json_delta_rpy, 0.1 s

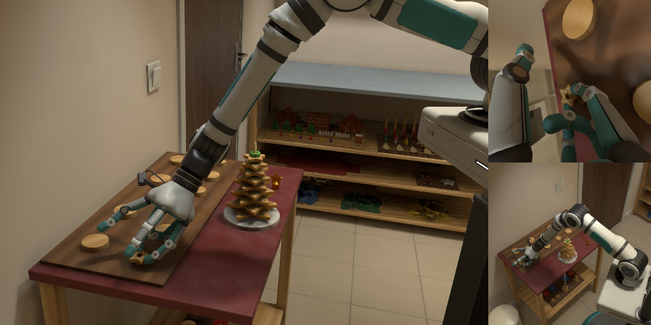R 755 -21 40, 55 36 -76, -83 16 -53, 74, tips 0 -93 146, 17 -7 151, -12 -17 93, -14 16 151, -86 -28 147. Base. Camera 684 790 566, -14 -91 -38, -99 14 4

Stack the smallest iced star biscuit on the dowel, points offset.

{"arm": {"grip": 0.37}}
